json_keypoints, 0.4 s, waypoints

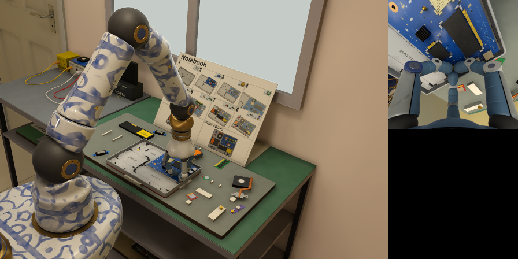R 460 -45 33, 0 -3 -100, 39 -92 2, 5, tips 0 -10 133, 9 5 133, -10 5 133. Base. Camera -360 -677 812, 70 50 -50, 61 -79 7
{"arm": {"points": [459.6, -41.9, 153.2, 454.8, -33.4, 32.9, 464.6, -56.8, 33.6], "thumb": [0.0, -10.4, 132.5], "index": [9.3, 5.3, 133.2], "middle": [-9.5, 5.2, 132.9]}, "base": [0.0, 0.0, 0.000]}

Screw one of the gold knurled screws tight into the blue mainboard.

{"arm": {"points": [459.7, -41.5, 152.9, 459.9, -35.1, 32.6, 459.7, -55.1, 33.2], "thumb": [0.0, -7.8, 130.0], "index": [4.8, 2.8, 129.4], "middle": [-5.2, 2.7, 129.3]}}
